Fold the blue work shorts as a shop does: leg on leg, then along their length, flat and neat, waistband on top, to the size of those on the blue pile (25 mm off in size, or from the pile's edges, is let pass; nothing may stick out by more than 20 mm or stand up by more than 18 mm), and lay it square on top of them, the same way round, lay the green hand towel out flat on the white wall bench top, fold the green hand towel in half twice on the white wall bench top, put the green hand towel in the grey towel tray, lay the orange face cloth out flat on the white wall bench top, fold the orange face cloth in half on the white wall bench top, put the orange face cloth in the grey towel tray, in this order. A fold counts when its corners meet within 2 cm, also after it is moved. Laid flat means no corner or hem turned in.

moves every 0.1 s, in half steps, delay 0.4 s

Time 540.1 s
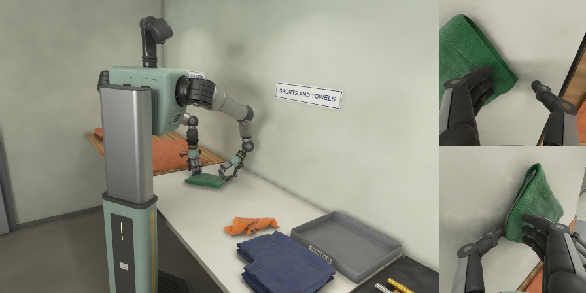C518 R517675649443579479425439473031t500475645i523524646m500524646r477524647e536569608 L467674665504600495446506584067t500543645i523458647m500459646r477458647e398571670

R493494495
R493492495
R493492495
R491494495
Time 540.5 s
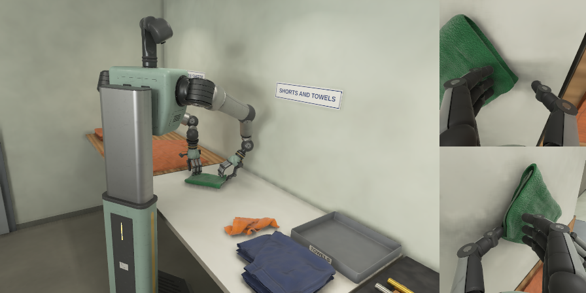C518 R516674649443579479425439473031t500475645i523524646m500524646r477524647e537569607 L467674665504600495446506584067t500543645i523458647m500459646r477458647e398571670

R489494494
R489494494501500498500
R489496494501500496500
R489496494502500494500
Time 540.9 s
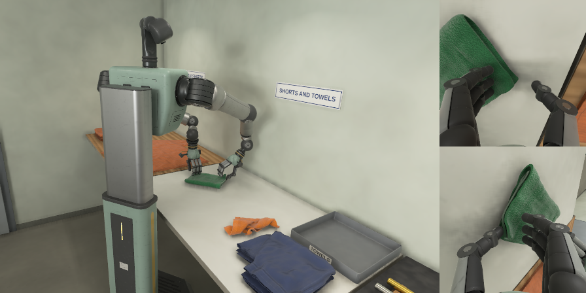C518 R515673649443579479425439473031t500475645i523524646m500524646r477524647e538568606 L467674665504600495446506584067t500543645i523458647m500459646r477458647e398571670

R489496494502500494500
R491496495502500494500
R489496496
R489496496502500494500
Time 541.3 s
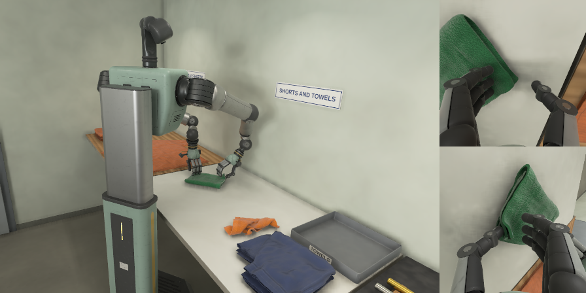C518 R514672648444580479425440473031t500475645i523524646m500524646r477524647e541567604 L467674665504600495446506584067t500543645i523458647m500459646r477458647e398571670

R489498496502500494500
R489498496502500494500
hold
R497496497
